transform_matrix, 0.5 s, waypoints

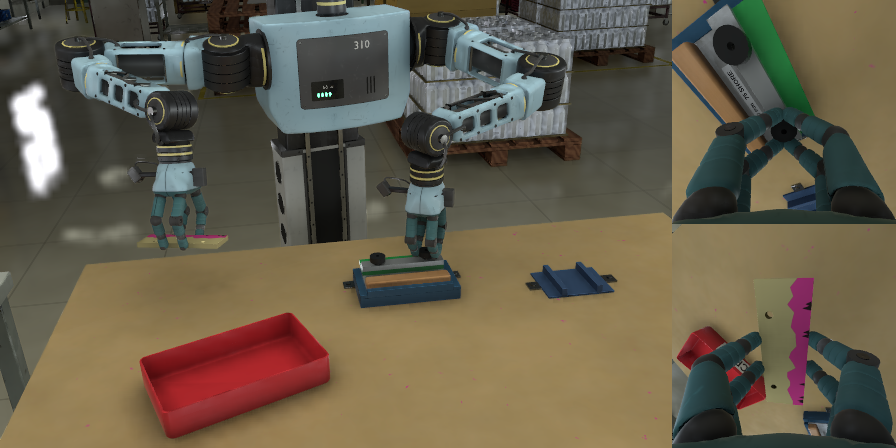R 333 -390 910, 23 -9 -97, -81 53 -24, 43, tips 18 -30 131, 19 30 131, -19 30 131, -19 -30 131. L 429 35 844, 0 0 -100, -75 66 0, 0, tips 19 6 130, 19 -7 131, -19 -7 130, -19 7 131. Base. Camera 1438 -458 1412, -87 28 -42, 32 94 -5
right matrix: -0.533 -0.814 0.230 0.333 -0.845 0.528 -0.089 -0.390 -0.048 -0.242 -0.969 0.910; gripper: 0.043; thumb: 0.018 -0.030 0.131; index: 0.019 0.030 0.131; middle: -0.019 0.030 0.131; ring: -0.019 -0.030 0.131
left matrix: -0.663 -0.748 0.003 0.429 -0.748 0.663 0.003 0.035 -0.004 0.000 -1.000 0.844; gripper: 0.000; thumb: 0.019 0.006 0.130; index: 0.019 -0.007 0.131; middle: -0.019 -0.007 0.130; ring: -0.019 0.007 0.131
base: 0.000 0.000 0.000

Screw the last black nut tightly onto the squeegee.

right matrix: -0.533 -0.814 0.230 0.333 -0.845 0.527 -0.090 -0.390 -0.048 -0.242 -0.969 0.910; gripper: 0.029; thumb: 0.018 -0.016 0.128; index: 0.019 0.006 0.123; middle: -0.019 0.006 0.124; ring: -0.019 -0.007 0.124
left matrix: -0.932 0.362 0.005 0.429 0.362 0.932 0.006 0.035 -0.002 0.008 -1.000 0.845; thumb: 0.019 -0.001 0.127; index: 0.019 0.005 0.125; middle: -0.019 0.002 0.125; ring: -0.019 -0.004 0.125
